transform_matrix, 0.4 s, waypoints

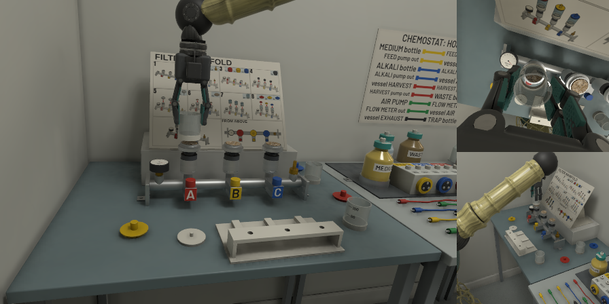R 823 -147 227, 0 0 -100, -49 -87 0, 53. Camera 227 265 362, 70 -65 -29, -66 -75 8
matrix: 0.873 -0.488 0.003 0.823 -0.488 -0.873 0.003 -0.147 0.001 -0.004 -1.000 0.227; gripper: 0.053

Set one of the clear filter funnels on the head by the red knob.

matrix: 0.873 -0.488 0.004 0.824 -0.488 -0.873 0.004 -0.148 0.002 -0.005 -1.000 0.223; gripper: 0.043
